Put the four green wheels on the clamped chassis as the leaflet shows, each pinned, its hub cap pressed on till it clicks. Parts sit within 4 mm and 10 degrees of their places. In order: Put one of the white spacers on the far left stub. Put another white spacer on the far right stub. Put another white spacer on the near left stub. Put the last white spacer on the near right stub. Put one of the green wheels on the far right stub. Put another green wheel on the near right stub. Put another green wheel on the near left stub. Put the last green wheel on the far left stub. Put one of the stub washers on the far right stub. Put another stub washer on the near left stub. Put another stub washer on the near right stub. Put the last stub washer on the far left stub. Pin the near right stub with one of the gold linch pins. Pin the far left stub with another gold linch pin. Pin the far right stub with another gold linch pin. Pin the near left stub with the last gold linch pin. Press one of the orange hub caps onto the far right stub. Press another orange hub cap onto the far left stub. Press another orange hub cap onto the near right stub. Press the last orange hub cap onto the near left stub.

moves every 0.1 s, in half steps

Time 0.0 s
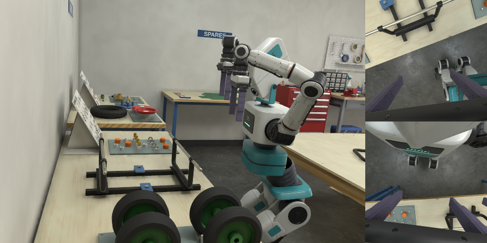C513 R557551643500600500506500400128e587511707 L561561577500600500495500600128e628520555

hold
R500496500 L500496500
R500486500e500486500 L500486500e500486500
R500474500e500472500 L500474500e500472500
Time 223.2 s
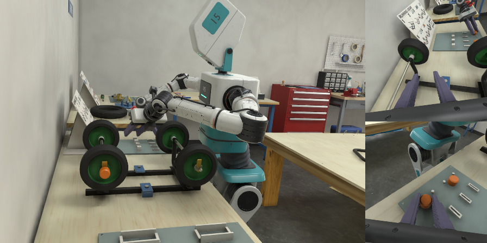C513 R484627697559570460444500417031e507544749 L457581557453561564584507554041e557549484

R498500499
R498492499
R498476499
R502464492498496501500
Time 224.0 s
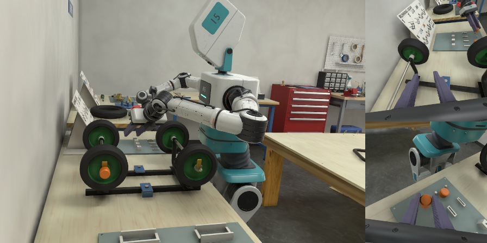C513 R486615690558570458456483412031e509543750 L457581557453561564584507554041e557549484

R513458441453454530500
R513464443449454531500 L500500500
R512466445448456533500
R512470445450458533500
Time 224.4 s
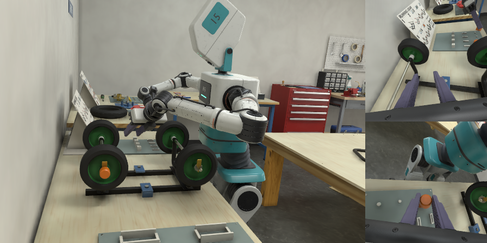C513 R489607677557567453497445417031e510543750 L457581557453561564584507554041e557549484

R512476445452458536500
R510482445452458536500e491496495
R508486444452458536500e484496491 Le500504500
R506490443450456533500
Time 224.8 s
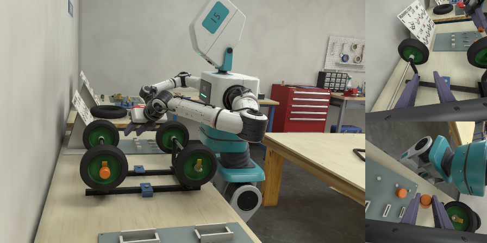C513 R491603665556564447538424447031e508542749 L457581557453561564584508554041e557549484

R505492441450456533500
R503494434451456531500
R504496424453456532500
R504496418456460529500
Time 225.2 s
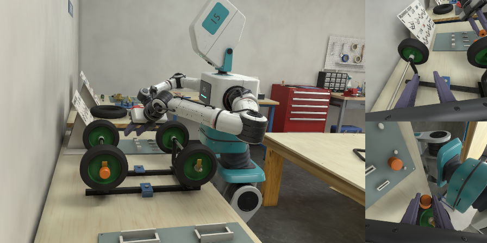C513 R492601650560558445567426495031e498545744 L457581557453561564584507554041e557550485

R506494418464468523500e445512454
R504494432477480514500e454502459
R506498452489492507500
R506500473495498503500
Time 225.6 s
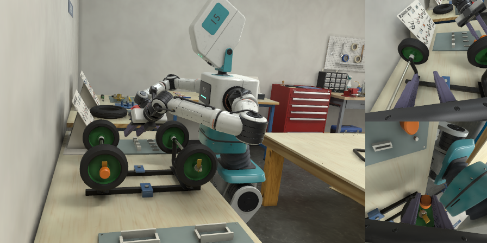C513 R493600635563555445574436520031e488546735 L457581557453561564584507554041e557550484

R503500489
hold
hold
hold
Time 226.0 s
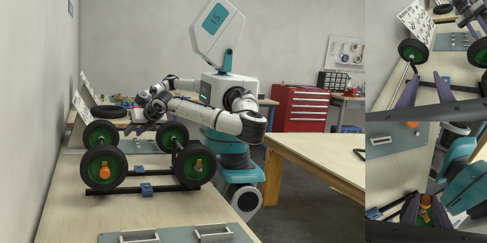C513 R494600633563554444574436521031e488547734 L457581557453561564584507554041e557550484

R498494487
R498490472
R498490464
R500492465
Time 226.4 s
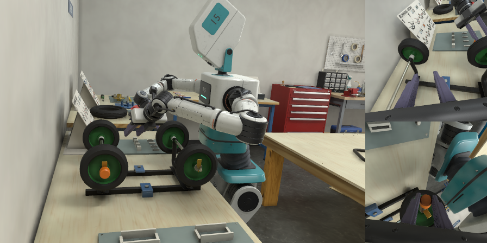C513 R493599628563555445574436521031e485546731 L457581557453561564584507554041e557550484

R503494470
R505498476
R506500481
R506500481
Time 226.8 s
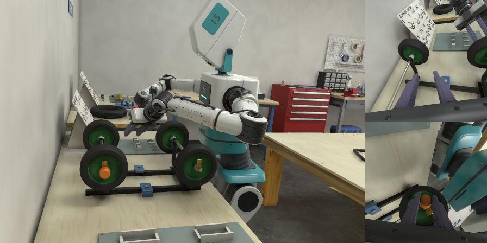C513 R494598622563555444574436521031e482547727 L457581557453561564584507554041e557550484

R506500481
R506500479
R505500476
R507500471
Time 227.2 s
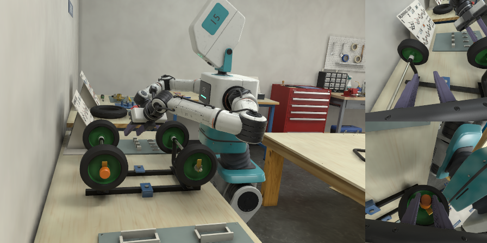C513 R495598621563555445574436521031e480547725 L457581558453561564584508554041e557550485

R509500471
hold
R505500476e495494494 L502502492
R503500484e499496498
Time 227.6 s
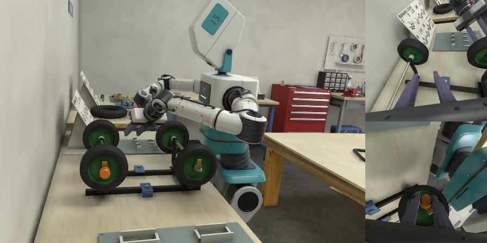C513 R495598620563555446574436521031e480546725 L457581558453561564584507554041e557550485

R500500492 L499500496
R500500500
R498500506 L500502500
R497500510
